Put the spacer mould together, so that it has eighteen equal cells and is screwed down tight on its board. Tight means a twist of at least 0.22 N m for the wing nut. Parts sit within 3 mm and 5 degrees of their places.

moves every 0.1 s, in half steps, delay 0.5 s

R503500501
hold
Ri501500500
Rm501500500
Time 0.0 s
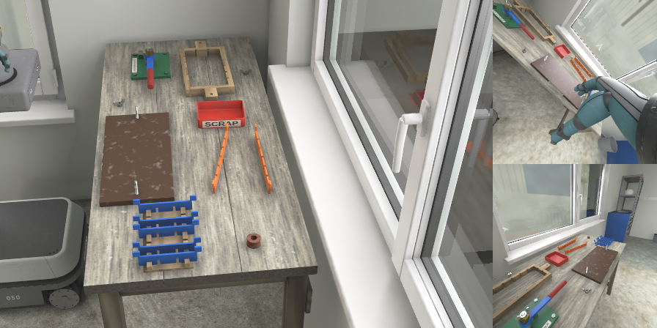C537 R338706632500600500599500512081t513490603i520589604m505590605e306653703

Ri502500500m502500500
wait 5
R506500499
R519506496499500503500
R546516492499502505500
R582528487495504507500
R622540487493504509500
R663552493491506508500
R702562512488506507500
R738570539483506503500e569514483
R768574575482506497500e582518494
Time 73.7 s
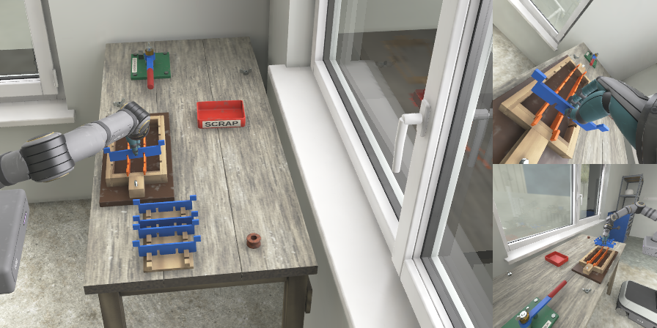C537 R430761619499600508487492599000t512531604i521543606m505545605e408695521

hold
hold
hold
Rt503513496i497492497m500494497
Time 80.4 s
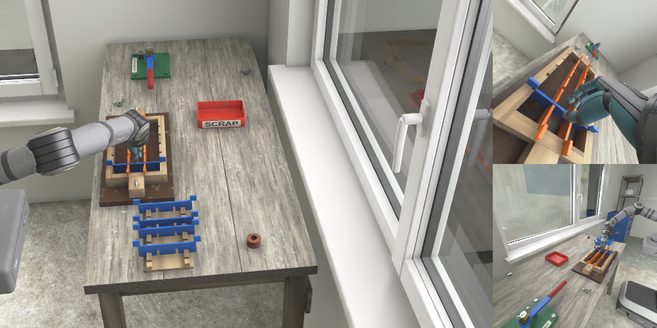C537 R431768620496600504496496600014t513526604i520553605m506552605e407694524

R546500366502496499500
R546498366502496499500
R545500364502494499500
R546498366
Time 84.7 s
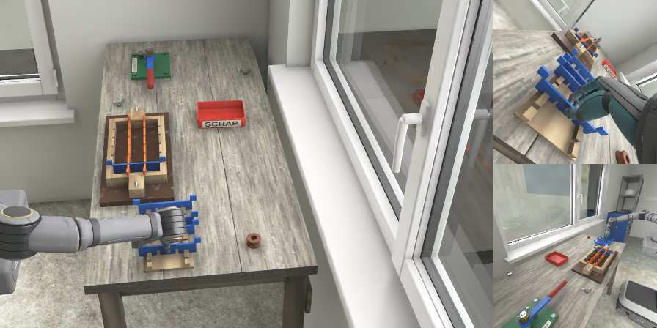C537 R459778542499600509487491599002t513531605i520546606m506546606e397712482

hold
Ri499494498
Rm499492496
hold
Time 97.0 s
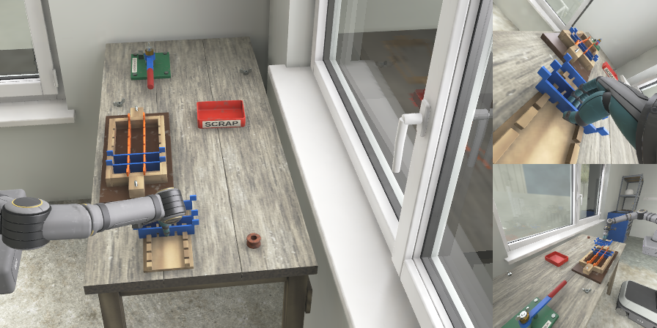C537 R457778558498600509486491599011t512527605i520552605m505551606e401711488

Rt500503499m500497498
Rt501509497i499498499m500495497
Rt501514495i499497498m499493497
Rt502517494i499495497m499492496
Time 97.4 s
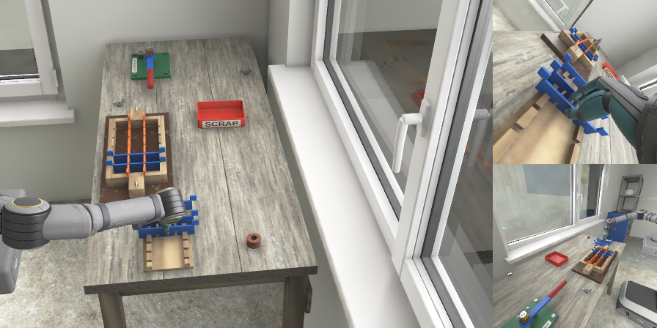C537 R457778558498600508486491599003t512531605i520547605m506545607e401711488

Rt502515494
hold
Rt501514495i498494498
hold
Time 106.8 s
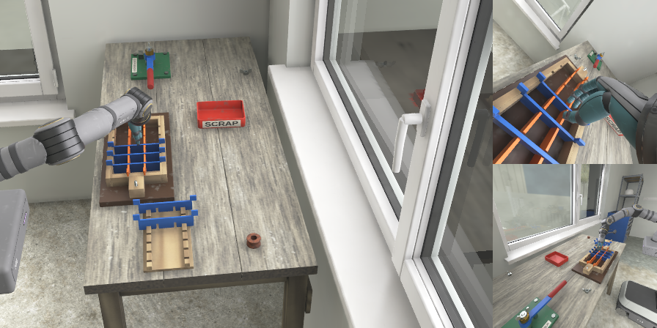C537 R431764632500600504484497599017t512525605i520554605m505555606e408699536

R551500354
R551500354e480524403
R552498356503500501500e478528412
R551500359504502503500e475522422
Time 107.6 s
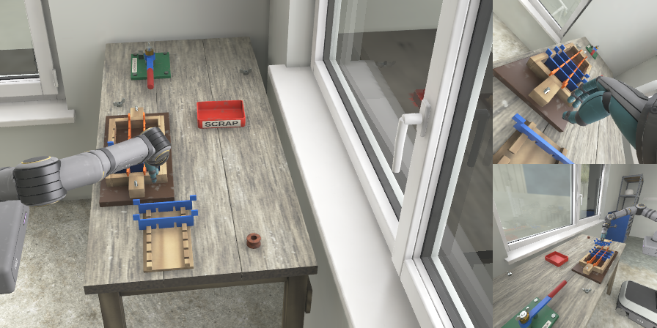C537 R448763587500600507486493599018t512525605i520555605m505555606e405700501

hold
hold
hold
hold
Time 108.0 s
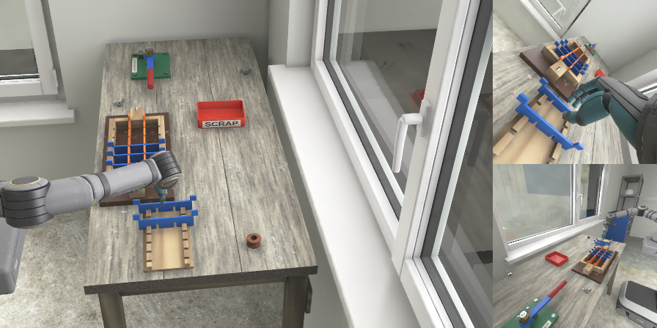C537 R455763569499600509487491599018t512525605i520555605m505555606e402703492

hold
hold
hold
R500500500
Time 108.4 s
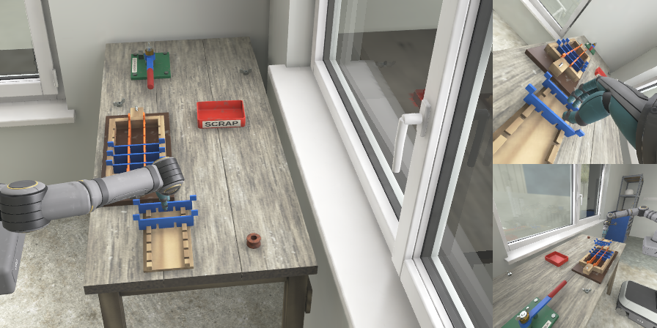C537 R456763566499600508487492599018t512525605i520555605m505555606e401703491

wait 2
R501512502
R499526503
R499548503
R499562503
R499566503
R499560503
R500544500
R500530500
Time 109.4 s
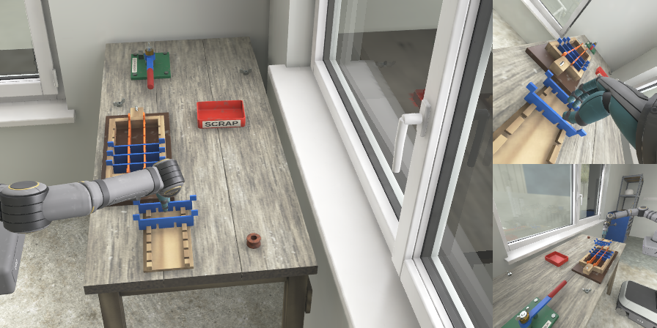C537 R456767566499600508487492599018t512525605i520555605m505555606e402705491

hold
hold
hold
hold
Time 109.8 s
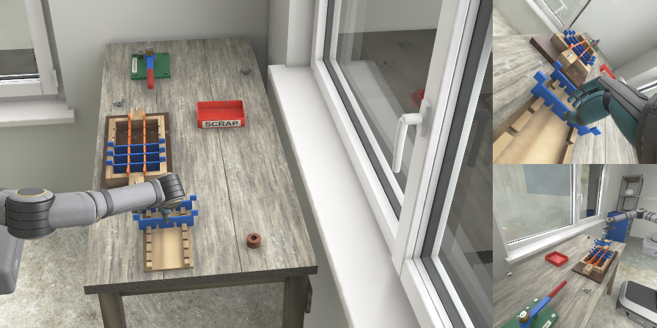C537 R456776567499600508487492599018t512525605i520555605m505555606e403709492

Rt500505500i500497500m500496500
Rt500507500i500495500m500494500
Ri500494500m500494500
Rt500506500i500494500m500494500
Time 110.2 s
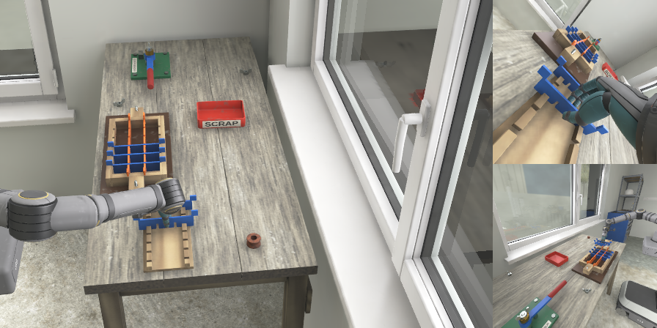C537 R456778567499600508487492599018t512525605i520555605m505555606e404710492

Rt500506500i500494500m500494500
Rt500501499i500494499m500494499
Rt501505498i499498499m500498498
Rt501511496i499497498m500497497
Rt502517494i499496498m500496497
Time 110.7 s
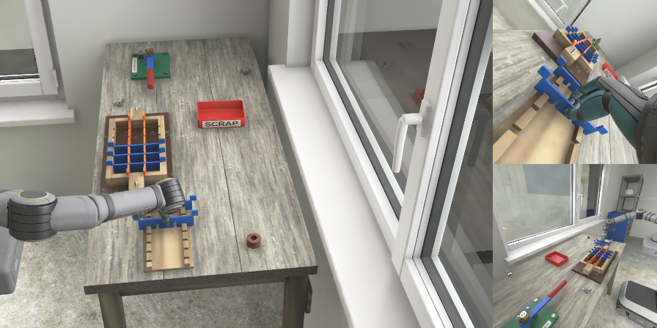C537 R456778567499600508487492599005t512531605i520549606m505548606e404710492

Rt502517494i499494498m500494497
hold
hold
Rt501515494
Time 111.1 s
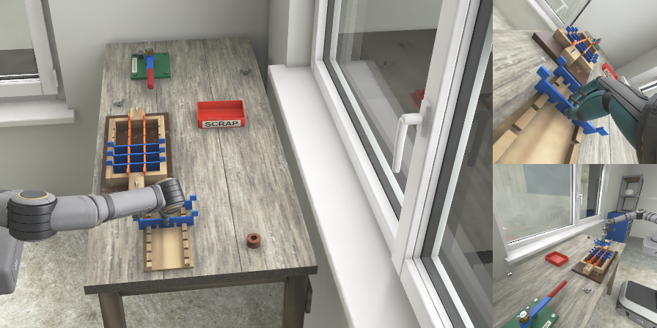C537 R456778567499600508487492599002t513532605i520546605m505546605e404710492

hold
R498490501
R498478501
R500456500
R500438500
R500424500
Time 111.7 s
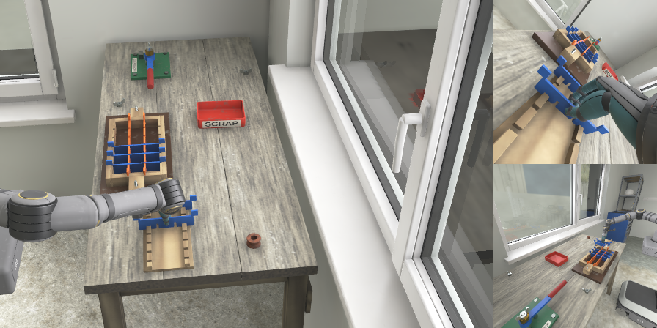C537 R456778566499600508487492599000t513533605i520546605m506546605e404710492

R497418506e491468496
R491426525e494466506
R483440548e500470516
R473460582e510474534
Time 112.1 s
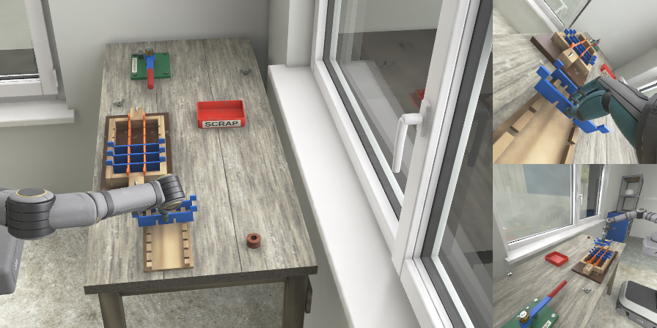C537 R456773567499600508487492599000t513533605i521546605m506546605e403707492

R464478607
R457490627
R453496637
R452498639
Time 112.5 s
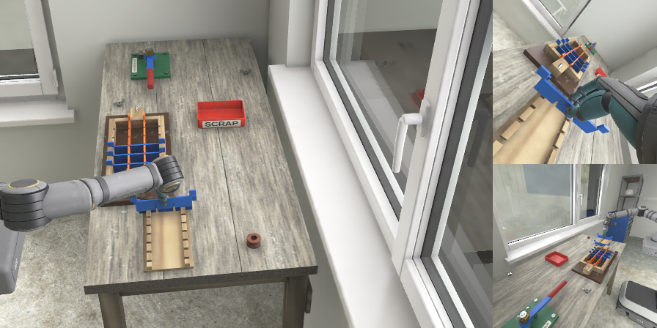C537 R455761570499600508487492599000t513533605i521546605m506546605e402702493

R452498639
R451498638
R451498638
R451498638
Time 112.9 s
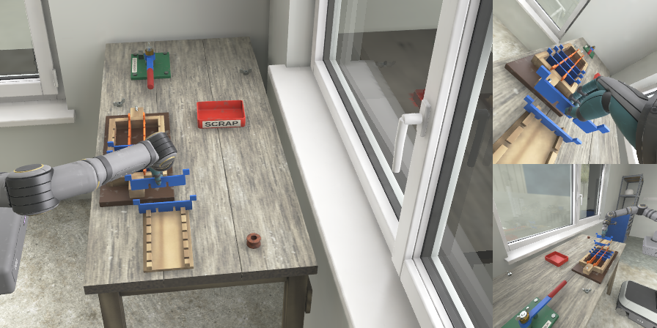C537 R449759588499600508487492599000t513533605i521546605m506546605e405698502

R452498639
R452498639t502514495i498493497m499493497
R452498639e490520613
R454500634
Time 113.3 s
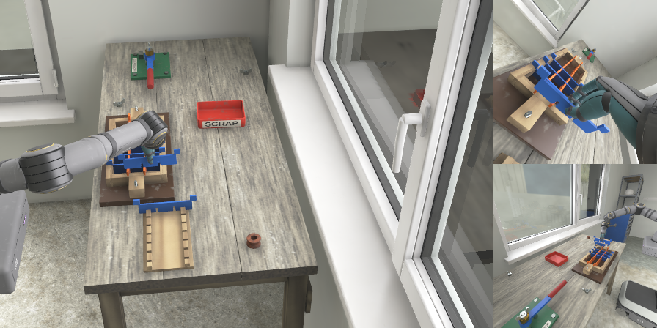C537 R441759610499600508487492599000t513533605i521546605m506546605e408696516

R455504628
R463516606
R472526580
R482530549
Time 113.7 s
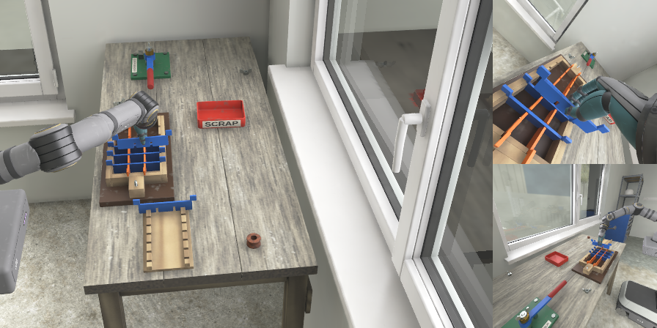C537 R433759633498600508487492599000t513533605i520546605m506546605e407698534

R491528525
R498518508
R500510500
hold
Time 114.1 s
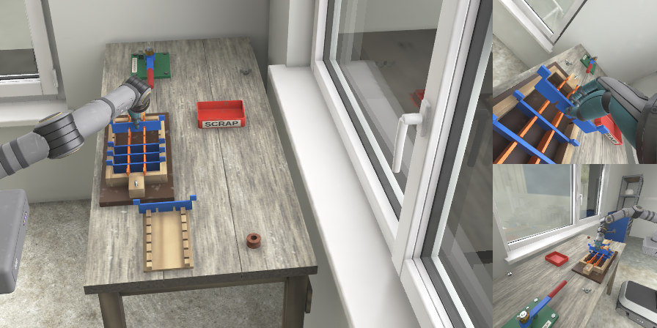C537 R427761651498600508487492599000t513533605i520546605m506546605e404703551

hold
hold
hold
hold
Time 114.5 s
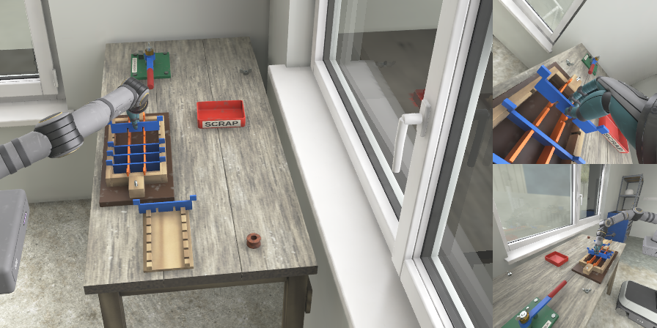C537 R426765654499600508487492599000t513533605i520546605m506546605e403706554

hold
R501496497
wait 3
R501502497503500501500
R501508497505502502500
R501514497507502501500
R501518497507502501500
R502520499
R502520499
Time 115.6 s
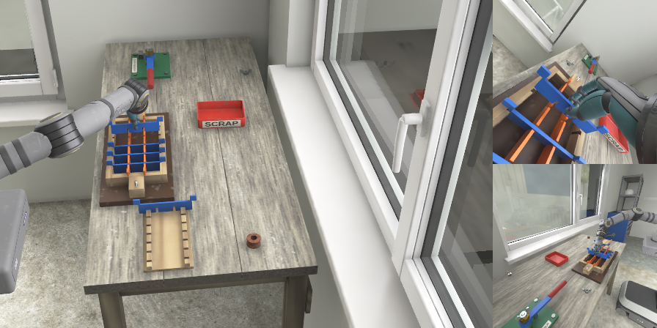C537 R426765654499600508487492599000t513533605i520546605m506546605e403706554

R502518499503500501500
R501514497
hold
hold
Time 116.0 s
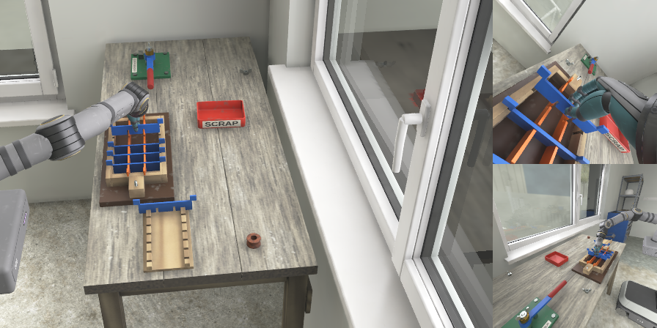C537 R426767654499599511488489599000t513533605i520546605m506546605e404707552

R499500498
hold
hold
R499506498499500498500
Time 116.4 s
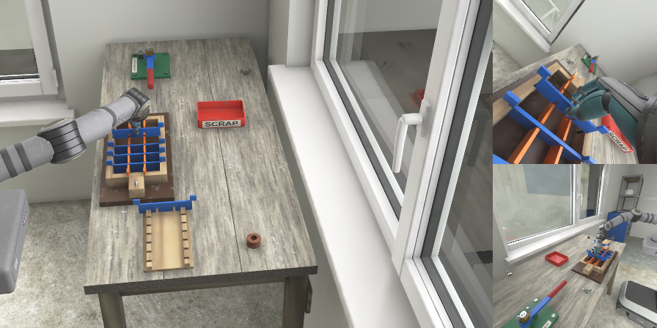C537 R426770654498599513488487598000t513533605i520546605m506546605e404709552

R499514498
R500524500496500497500
R500530500
R500528500
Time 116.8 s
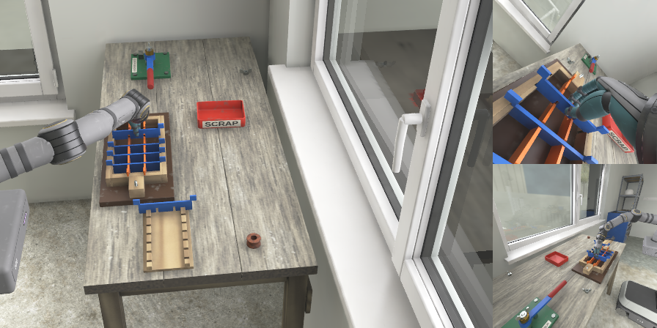C537 R426770654498599513488487598000t513533605i520546605m506546605e404709552

R501520497t503515494i499495498
R501510497
hold
hold
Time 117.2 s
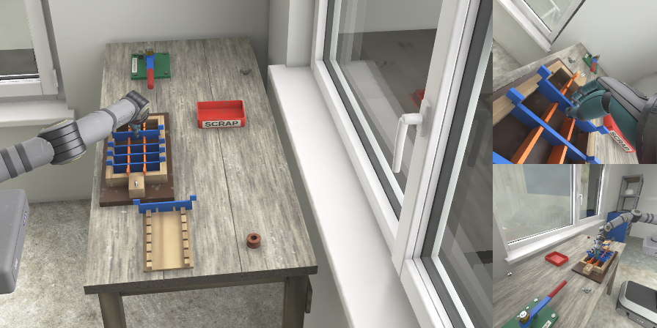C537 R426773654499599512488488599000t513533605i520546605m506546605e404710553

Rt501511496i499495498m499495497
Rt500504499i500498499m500498499
Rt500499500i500501500m500501500
Rt500499500i500502500m500501500
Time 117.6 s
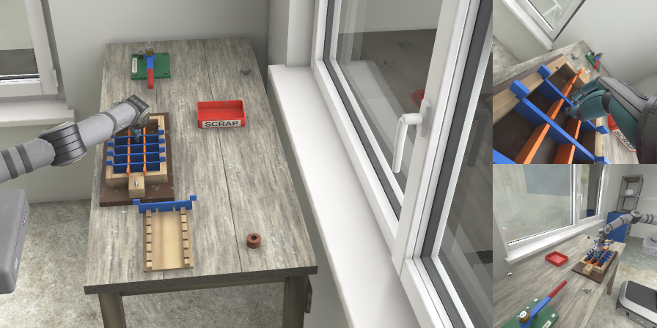C537 R426776654500599511488489599000t513533605i520546605m506546605e404711554

Rt500498500i500502500m500502500
Rt500498500i500502500m500502500
Rt500494500i500505500m500505500
Rt500495500i499504500
hold
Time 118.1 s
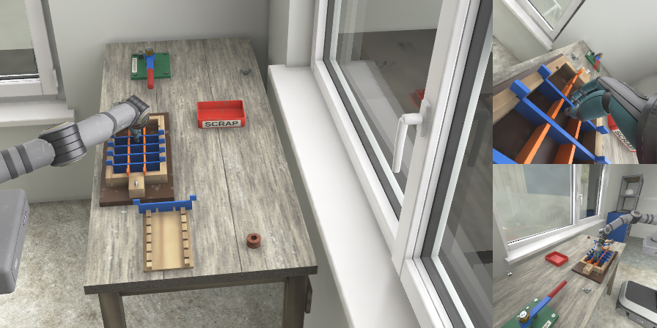C537 R426776654500599511488489599003t513531605i521547605m506547605e404711554

Rt500499500
hold
hold
R501488497
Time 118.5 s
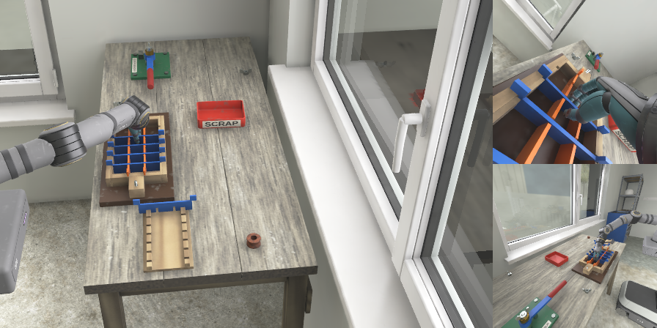C537 R426777654499599511488489599012t513527605i521552605m506552605e404711554

R501476497
R501456497
R503440494
R508436477
R516442454t500498500i500502500m500502500
R528458423
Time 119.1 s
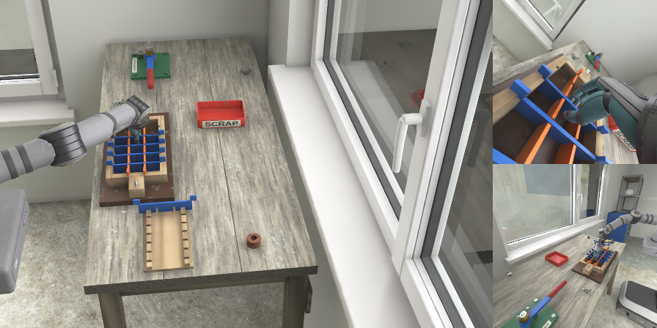C537 R426776654499599511488489599014t513526605i520552605m506553605e404711554

R539474398498500501500e524472408
R546488378
R549494367
R551498361498498501500
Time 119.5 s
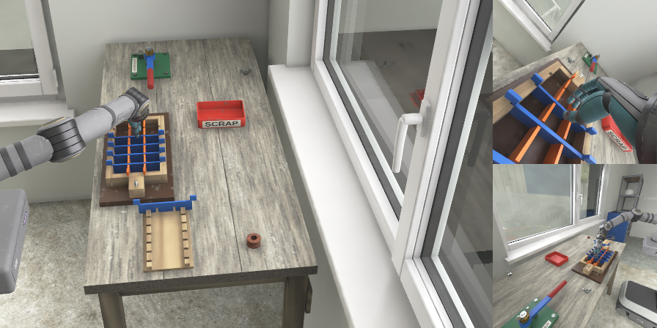C537 R427768653500599511488489599014t513526605i520553605m506553605e404705550

R552498360
R552498360
R551500361
R551500361498500501500
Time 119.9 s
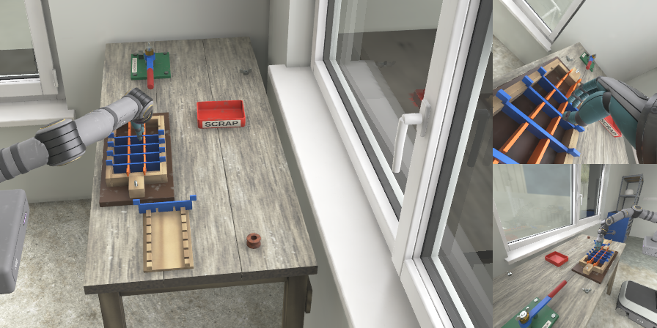C537 R433763637500599511488490599018t513524605i520554605m506555605e408701535

R551500361e487510411
R551500366e485514419
R547498375498498501500e483516429
R537498399e487514448
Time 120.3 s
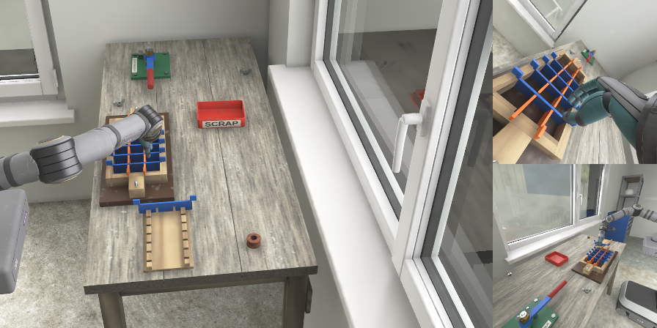C537 R441763615499599510487490599018t513524605i520554605m506555605e409700518

R527498425
R516500454498500501500
hold
hold
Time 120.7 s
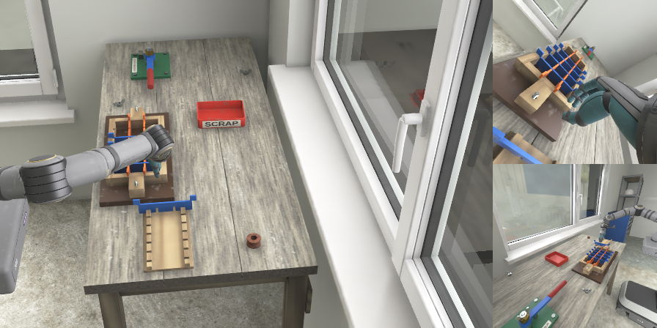C537 R449763594499600510487490599018t513524605i520554605m506555605e407702504

hold
hold
hold
hold
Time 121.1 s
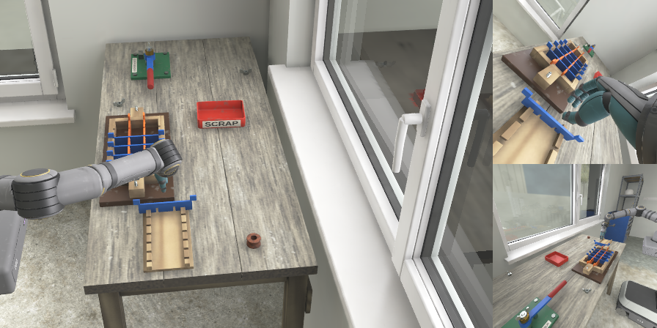C537 R454763582499600509487491599018t513524605i520554605m506555605e405703499

hold
R500500500
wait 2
R500512500
R500526500
R500548500
R500562500
R500564500
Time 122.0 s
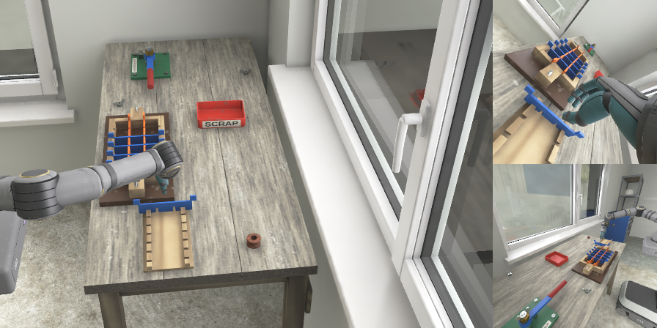C537 R454763582499600509487491599018t513524605i520554605m506555605e405703499

R500560500
R500544500
R500530500
hold
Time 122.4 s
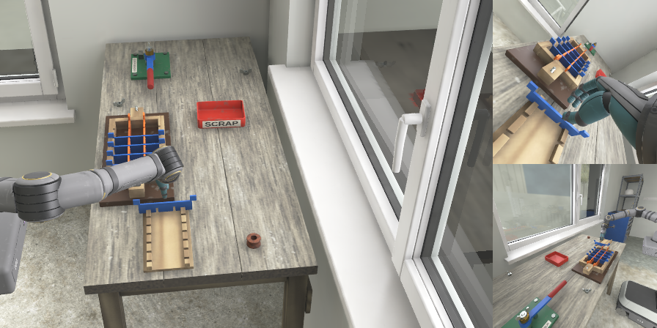C537 R454769582499600509487491599018t513524605i520554605m506555605e406706500

hold
hold
hold
Rt500505500i500498500m500497500
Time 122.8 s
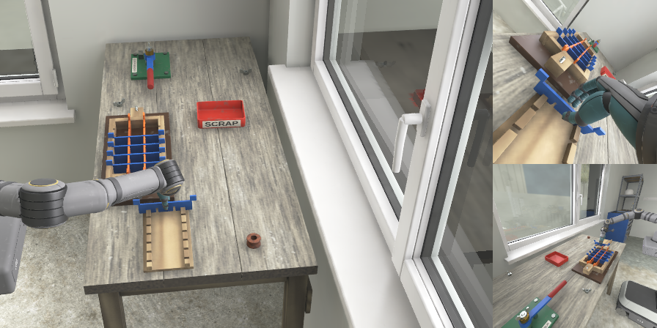C537 R454778582499600509487491599018t513524605i520554605m506555605e407710500

Rt500507500i500496500m500495500
Ri500496500m500494500
Rt500506500i500495500m500494500
Rt500506500i500495500m500494500
Rt500506500i500495500m500494500
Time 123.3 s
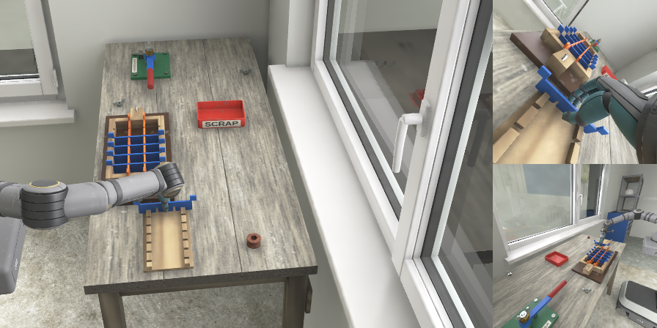C537 R454778582499600509487491599017t513525605i520554605m506554605e407710500

Rt500501499i500495500m499499499
Rt500505499i500499500m499497499
Rt501511497i499498499m499495498
Rt502516495i499496498m500493497
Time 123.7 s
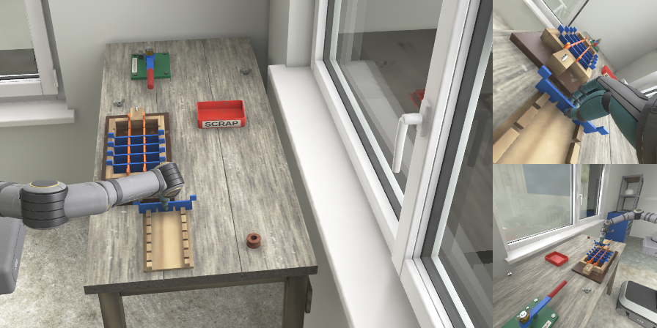C537 R454778582499600509487491599003t513532605i520548605m506547606e407710500

Rt502518493i498493497m499491496
Rm499491495
Rt501516494
hold
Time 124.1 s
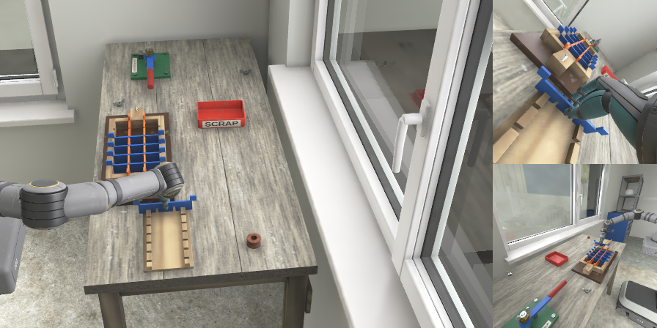C537 R454778582499600509487491599002t512533606i520547606m505546606e407710500

hold
R500490500
R500476500
R500452500
R499432498
